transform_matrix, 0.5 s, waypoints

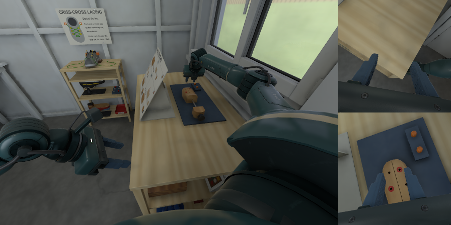R 600 -630 876, 46 -32 -83, -58 -81 0, 36. L 357 -84 889, -6 -64 -77, -99 14 -3, 60. Base. Head -39 39. Camera 96 -54 1229, 60 -49 -63, -63 -78 0
right matrix: 0.671 -0.581 0.461 0.600 -0.481 -0.814 -0.325 -0.630 0.564 -0.004 -0.826 0.876; gripper: 0.036
left matrix: -0.127 -0.990 -0.064 0.357 -0.758 0.139 -0.637 -0.084 0.639 -0.032 -0.768 0.889; gripper: 0.060
base: 0.000 0.000 0.000
head: -0.679 0.682

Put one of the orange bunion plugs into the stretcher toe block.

right matrix: 0.627 -0.649 0.431 0.560 -0.537 -0.761 -0.365 -0.663 0.565 -0.003 -0.825 0.876
left matrix: -0.126 -0.990 -0.064 0.357 -0.759 0.138 -0.637 -0.084 0.639 -0.032 -0.769 0.889
base: -0.013 -0.016 0.079
